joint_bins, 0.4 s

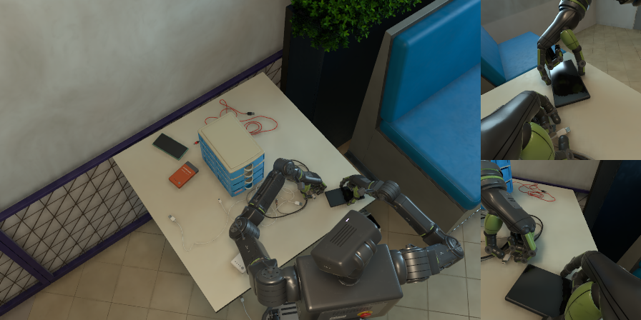R joints 17 45 -24 118 -131 64 -141, 449 -166 14, -4 42 -91, 99 13 1, 46, tips 17 4 124, 15 86 125, 7 45 63, -10 43 56, -22 42 51. L joints 53 12 -53 71 82 -78 -26, 464 -42 -4, -36 -9 -93, -26 97 1, 9, tips 19 -30 107, 17 -66 108, 6 -43 74, -10 -40 67, -22 -39 59. Torso joints 310. Base. Camera -373 341 1812, 50 -5 -86, -15 -99 -2

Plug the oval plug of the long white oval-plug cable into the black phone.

128 128 128 128 128 128 128 83 128 128 128 128 128 128 128 128 128 128 128 128 128 128 128 129 128 128 127 128 127 127 4 129 126 126 129 133 127 128 128 128 128 128 127 128 128 128 128 128 128 128
